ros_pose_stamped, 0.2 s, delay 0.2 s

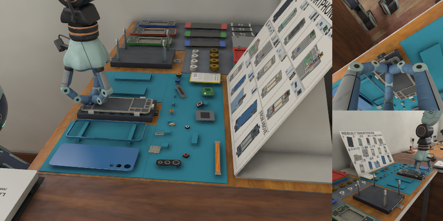R 304 -45 19, 0 0 -100, 89 46 0, 4, tips 0 -9 131, 7 7 130, -7 8 130. Base. Camera 559 -768 399, -11 87 -47, 99 12 0
pose: {position: {x: 0.3043, y: -0.0453, z: 0.0185}, orientation: {x: 0.520, y: 0.854, z: 0.000, w: 0.000}}
gripper: {position: 0.0044}
thumb: {thumb_x: 0.0000, thumb_y: -0.0092, thumb_z: 0.1306}
index: {index_x: 0.0073, index_y: 0.0074, index_z: 0.1300}
middle: {middle_x: -0.0073, middle_y: 0.0082, middle_z: 0.1305}
base: {forward: 0.0000, left: 0.0000, turn_left: 0.000}

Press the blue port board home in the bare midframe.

pose: {position: {x: 0.3030, y: -0.0447, z: 0.0273}, orientation: {x: 0.507, y: 0.862, z: 0.000, w: 0.000}}
gripper: {position: 0.0209}
thumb: {thumb_x: 0.0000, thumb_y: 0.0146, thumb_z: 0.1088}
index: {index_x: -0.0203, index_y: -0.0081, index_z: 0.0944}
middle: {middle_x: 0.0197, middle_y: -0.0077, middle_z: 0.0941}
base: {forward: 0.0001, left: 0.0000, turn_left: 0.000}
